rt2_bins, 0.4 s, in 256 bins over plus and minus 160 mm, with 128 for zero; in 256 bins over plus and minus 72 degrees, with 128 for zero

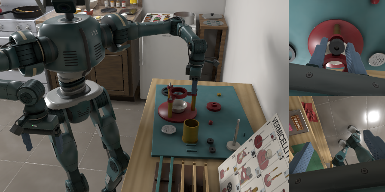R 404 -312 1014, 0 -1 -100, -72 -69 1, 96. L 415 391 990, 0 0 -100, 61 -79 0, 35. Base. Camera 1151 -480 1608, -68 53 -50, 62 78 -1

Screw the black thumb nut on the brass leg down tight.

0 128 128 128 128 128 128 33 128 128 128 128 128 212 174 128 128 128
